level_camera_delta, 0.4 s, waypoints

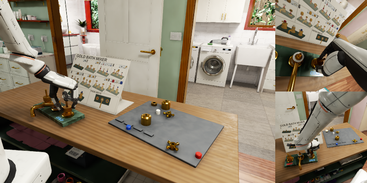R -333 390 787, 0 100 1, 86 0 51, 21, tips 23 36 176, 22 95 178, 9 63 99, -14 59 89, -31 58 80. Base. Camera 464, 1 36 93, 100 -2 0

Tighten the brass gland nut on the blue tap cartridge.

R500500500500500500494t477506500i521494500m500500500r500500500l500500500 B500500500
